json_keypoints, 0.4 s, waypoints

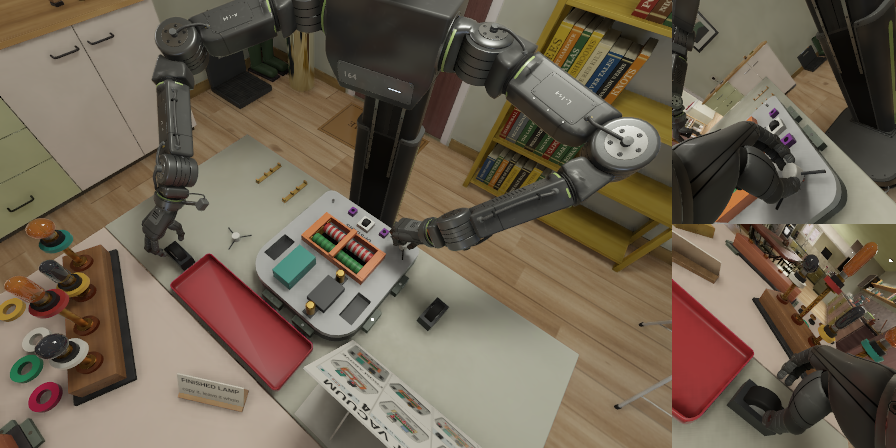R 620 -290 78, 0 0 -100, 98 -21 0, 41, tips 13 13 105, 20 66 105, 5 66 105, -8 34 55, -18 33 50. L 332 217 87, -3 1 -100, 21 98 0, 15, tips 13 -24 104, 20 -51 105, 5 -52 105, -8 -35 47, -18 -35 43. Base. Camera 833 251 813, -52 -24 -82, -47 88 4
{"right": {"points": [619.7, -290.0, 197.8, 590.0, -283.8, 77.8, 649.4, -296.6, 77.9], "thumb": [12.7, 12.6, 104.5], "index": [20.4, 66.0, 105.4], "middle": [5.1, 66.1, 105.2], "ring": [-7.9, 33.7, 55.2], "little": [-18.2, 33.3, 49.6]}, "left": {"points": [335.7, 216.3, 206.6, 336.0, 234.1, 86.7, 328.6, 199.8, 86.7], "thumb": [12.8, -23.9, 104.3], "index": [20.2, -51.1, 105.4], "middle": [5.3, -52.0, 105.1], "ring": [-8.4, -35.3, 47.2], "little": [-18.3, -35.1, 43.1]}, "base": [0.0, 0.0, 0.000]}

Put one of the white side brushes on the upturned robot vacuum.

{"right": {"points": [619.6, -289.9, 197.9, 589.6, -283.7, 77.9, 649.5, -296.6, 78.0], "thumb": [12.9, 12.4, 104.6], "index": [20.4, 66.2, 105.4], "middle": [4.7, 66.7, 105.3], "ring": [-8.0, 33.6, 55.2], "little": [-17.9, 33.2, 49.2]}, "left": {"points": [335.7, 215.9, 195.2, 334.4, 226.5, 75.2, 330.2, 206.9, 75.2], "thumb": [13.5, -35.3, 100.7], "index": [19.0, -44.7, 103.5], "middle": [5.1, -47.2, 102.4], "ring": [-8.4, -35.4, 46.9], "little": [-18.0, -35.2, 43.2]}, "base": [0.0, -0.1, 0.000]}
